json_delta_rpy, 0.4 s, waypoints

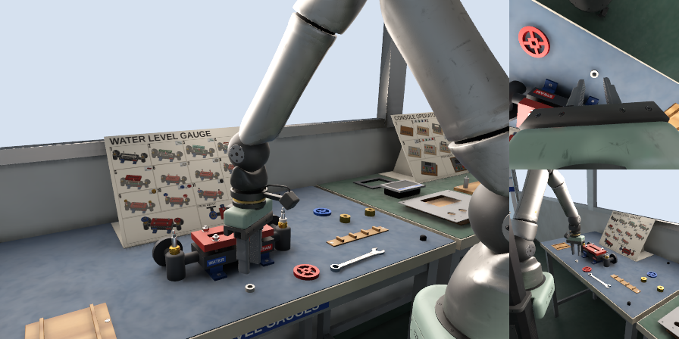R 412 -177 913, 0 0 -100, 37 93 0, 34. Camera 321 472 1262, 12 -96 -24, -99 -12 0

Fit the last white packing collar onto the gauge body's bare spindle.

{"arm": {"position": {"x": 0.7, "y": -0.3, "z": -48.7}, "rotation": {"roll": 0.1, "pitch": 0.0, "yaw": -0.1}}}
